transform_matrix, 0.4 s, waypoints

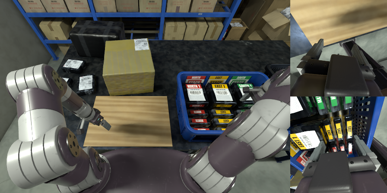R 377 -550 281, 0 2 -100, -100 0 0, 94. L 316 248 188, 1 -22 -97, -40 -89 20, 94. Base. Head 0 55. Camera 14 -1 906, 57 0 -82, 0 -100 0
right matrix: 0.004 -1.000 -0.003 0.377 -1.000 -0.004 0.016 -0.550 -0.016 0.003 -1.000 0.281; gripper: 0.094
left matrix: 0.917 -0.399 0.009 0.316 -0.387 -0.895 -0.222 0.248 0.097 0.200 -0.975 0.188; gripper: 0.094
base: 0.000 0.000 0.000
head: 0.002 0.963

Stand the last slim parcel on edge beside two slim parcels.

right matrix: 0.003 -1.000 -0.008 0.377 -1.000 -0.003 0.022 -0.550 -0.022 0.008 -1.000 0.303
left matrix: 0.917 -0.399 0.009 0.317 -0.387 -0.895 -0.222 0.248 0.097 0.200 -0.975 0.189
